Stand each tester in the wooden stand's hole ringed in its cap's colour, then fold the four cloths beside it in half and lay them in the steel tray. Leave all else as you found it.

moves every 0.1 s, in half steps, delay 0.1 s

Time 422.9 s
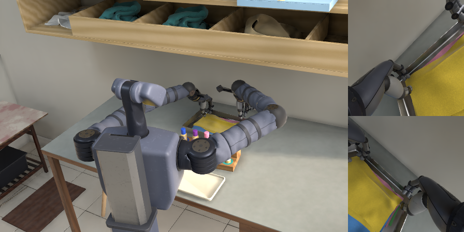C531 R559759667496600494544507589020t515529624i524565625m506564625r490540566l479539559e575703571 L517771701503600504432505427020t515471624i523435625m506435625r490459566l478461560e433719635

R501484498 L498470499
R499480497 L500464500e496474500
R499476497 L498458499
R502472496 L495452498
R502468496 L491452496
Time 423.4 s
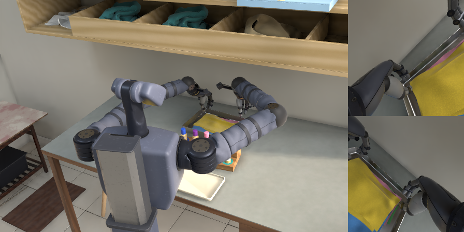C531 R559754667496600494544507589020t515529624i524565625m506564625r490540566l479539559e575701570 L517762701503600504432505427020t515471624i523435625m506435625r490459566l478461560e432713636

R501466498 L487452494
R502468496 L485452494
R500470496 L485456494
R500476496 L485458494
R501480498 L487464494
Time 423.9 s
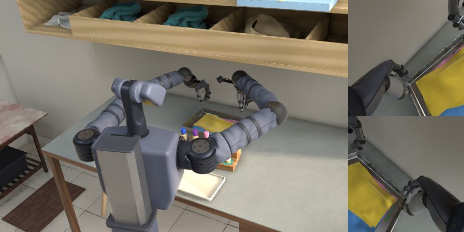C531 R559746666496600494544507589020t515529624i524565625m506564625r490540566l479539559e575699569 L513749700503600504432505427020t515471624i523435625m506435625r490459566l478461560e427707639

R501482498 L488470497
R500486500 L493478497
R500492500 L495486498
R500496500 L496490498
hold
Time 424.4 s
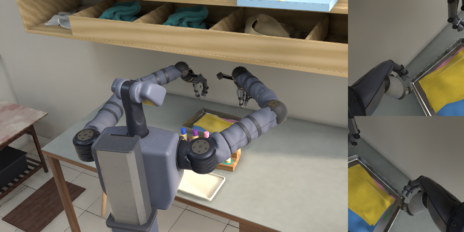C531 R560741665496600494544507589020t515529624i524565625m506564625r490540566l479539559e575697569 L511742698503600504432505427020t515471624i523435625m506435625r490459566l478461560e423703640

hold
hold
R501498494t500491500i500509500m500509500 L495500498t500509500i500491500m500491500
R503498488t500482500i500517500m500518500 L488500497500498500500t500518500i500483500m500483500
R506496481503502499500t500475500i500524500m500524500 L476498494500496500500t500525500i500476500m500476500e465490509
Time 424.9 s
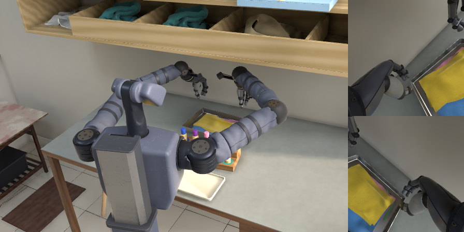C531 R560741665496600494544507589024t515528624i524566625m506566625r490540566l479539559e576697569 L510742698503600504432505427024t515472624i523434625m506434625r490459566l478461560e422703640

R510496472503504499500t500473500i500526500m500526500 L465496489500494500500t500527500i500474500m500474500e455486513
R513496460500506500500t500475499i500524499m500525500 L453494488498492499500t500525499i500478500m500474500e442488513
R517496451500506500500i500516499 L443494486498492499500t500517498i500486499e435486513
R520492441501506498500t500492499 L431492483497490501500i500493498
R524492432501508498500 L422492478497488501500i500497499
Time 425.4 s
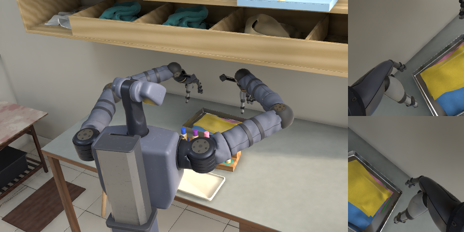C531 R563740656496600495548506588096t515490624i524604625m506604626r490540566l479539559e580697560 L500741695503600504436505423096t515510624i524397625m507396626r490459566l478461560e409699643

R524490425501508498500 L418490477499488502500
R525490424501510498500 L418490479499488502500
R526492426501510498500 L418492479497488501500
R526492426500508500500 L418492479497488501500
R527492424500508500500 L418492479497486501500e426486485
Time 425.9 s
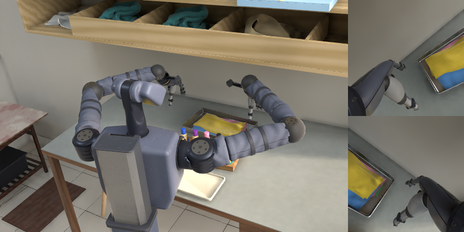C531 R570738636498600497555503583096t515488623i524604625m506606625r490540566l479539559e585701541 L477738689502600503446504416096t515512623i524394624m507393626r490459566l478461560e386697643

R527492424501510498500 L418492479497486501500
R525490424501510498500 L418492477497488501500
R525490424501508498500 L418492479497488503500
R526492426501508498500 L418492479497488503500
R526492431501508498500 L422492478497488501500
